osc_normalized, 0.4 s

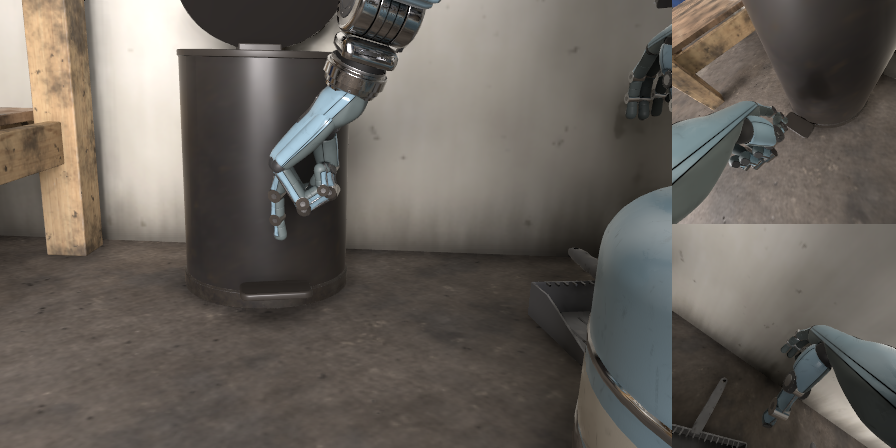R 498 10 275, 0 0 -100, 100 0 0, 108, tips 16 23 126, 25 155 127, 7 155 127, -11 156 122, -28 156 103. L 312 449 160, 11 -47 -88, -23 -87 44, 0, tips 34 -119 86, 31 -168 126, 6 -62 69, -10 -58 62, -22 -58 57. Camera -400 402 336, 97 5 -25, 6 -100 2

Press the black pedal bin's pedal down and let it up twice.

[0.001, -0.001, 0.000, 0.000, 0.000, 0.000, -1.00, 0.000, 0.000, 0.000, 0.000, 0.000, 0.000, 0.000, 0.000, 0.000, 0.000, 0.000, 0.000, 0.000, 0.000, 0.000, -0.318, -0.166, 0.394, 0.000, 0.000, 0.000, 1.00, 0.000, 0.000, 0.000, 0.000, 0.000, 0.000, 0.000, 0.000, 0.000, 0.000, 0.000, 0.000, 0.000, 0.000, 0.000]
